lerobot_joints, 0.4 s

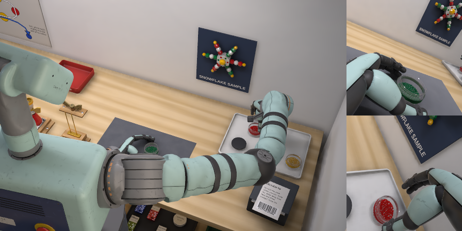R joints 42 63 -37 58 106 -55 -17, 576 -474 68, 0 0 -100, 94 35 0, 65, tips 13 0 105, 18 78 106, 3 78 106. L joints 14 5 -50 88 -25 -23 126, 407 -140 22, 18 -92 -34, -98 -19 0, 70, tips 13 2 104, 18 -81 105, 4 -80 105. Torso joints 279. Base. Camera -420 -426 1154, 65 16 -74, 23 -97 -1
{"right_j1.pos": 41.9, "right_j2.pos": 62.7, "right_j3.pos": -36.5, "right_j4.pos": 58.3, "right_j5.pos": 106.5, "right_j6.pos": -55.3, "right_j7.pos": -16.9, "right_grip.pos": 81, "right_thumb_x.pos": 12.6, "right_thumb_y.pos": 0.3, "right_thumb_z.pos": 104.8, "right_index_x.pos": 18.0, "right_index_y.pos": 78.5, "right_index_z.pos": 105.6, "right_middle_x.pos": 3.4, "right_middle_y.pos": 78.2, "right_middle_z.pos": 105.5, "left_j1.pos": 14.4, "left_j2.pos": 4.5, "left_j3.pos": -50.2, "left_j4.pos": 87.7, "left_j5.pos": -25.1, "left_j6.pos": -23.4, "left_j7.pos": 126.1, "left_grip.pos": 87, "left_thumb_x.pos": 12.7, "left_thumb_y.pos": 2.0, "left_thumb_z.pos": 104.2, "left_index_x.pos": 17.8, "left_index_y.pos": -80.8, "left_index_z.pos": 105.4, "left_middle_x.pos": 3.5, "left_middle_y.pos": -80.5, "left_middle_z.pos": 105.2, "t1.pos": 279.5, "forward.pos": 0.0, "left.pos": 0.0, "turn_left.pos": 0.0}

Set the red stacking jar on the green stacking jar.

{"right_j1.pos": 41.1, "right_j2.pos": 58.4, "right_j3.pos": -36.0, "right_j4.pos": 53.1, "right_j5.pos": 105.7, "right_j6.pos": -52.8, "right_j7.pos": -22.0, "right_grip.pos": 62, "right_thumb_x.pos": 12.6, "right_thumb_y.pos": 8.9, "right_thumb_z.pos": 104.8, "right_index_x.pos": 18.0, "right_index_y.pos": 69.4, "right_index_z.pos": 105.6, "right_middle_x.pos": 3.4, "right_middle_y.pos": 68.0, "right_middle_z.pos": 105.5, "left_j1.pos": 14.0, "left_j2.pos": 4.5, "left_j3.pos": -50.1, "left_j4.pos": 87.7, "left_j5.pos": -25.5, "left_j6.pos": -23.0, "left_j7.pos": 126.0, "left_grip.pos": 63, "left_thumb_x.pos": 12.8, "left_thumb_y.pos": -9.9, "left_thumb_z.pos": 104.2, "left_index_x.pos": 17.7, "left_index_y.pos": -70.4, "left_index_z.pos": 105.4, "left_middle_x.pos": 3.5, "left_middle_y.pos": -69.7, "left_middle_z.pos": 105.2, "t1.pos": 279.4, "forward.pos": -0.1, "left.pos": 0.0, "turn_left.pos": 0.0}
